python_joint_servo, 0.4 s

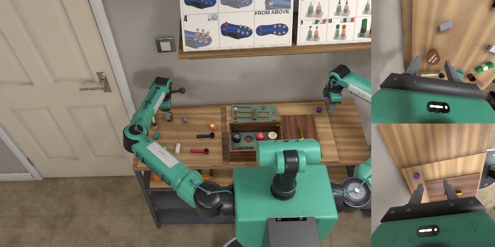R joints 102 51 -104 92 -83 85 -50, 633 -331 157, 0 0 -100, -100 2 0, 53. L joints 95 49 -108 67 99 -78 -74, 703 456 80, 0 0 -100, -100 1 0, 64. Torso joints 586. Base. Camera -534 214 1637, 59 8 -80, 1 -100 -9
right.servo_j([1.780, 0.893, -1.818, 1.601, -1.442, 1.483, -0.866])
right.gripper.move(0.053)
left.servo_j([1.654, 0.860, -1.879, 1.173, 1.719, -1.363, -1.292])
left.gripper.move(0.064)
torso.move(0.586)
base.move(0.000, 0.000, 0.000)

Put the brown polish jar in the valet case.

left.servo_j([1.602, 0.850, -1.872, 1.153, 1.705, -1.320, -1.297])
